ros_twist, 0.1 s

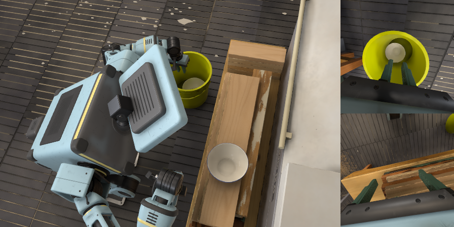R 470 -182 705, 0 6 -100, 0 100 6, 110. L 273 569 342, 14 -2 -99, -98 12 -14, 24. Camera 670 -486 2056, -20 41 -89, 96 26 -10

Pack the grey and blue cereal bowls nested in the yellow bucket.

right_twist: {linear: {x: 0.000, y: -0.001, z: 0.000}, angular: {x: 0.00, y: 0.00, z: 0.00}}
right_gripper: {position: 0.110}
left_twist: {linear: {x: 0.143, y: -0.235, z: 0.110}, angular: {x: 0.02, y: 0.22, z: -0.42}}
left_gripper: {position: 0.031}
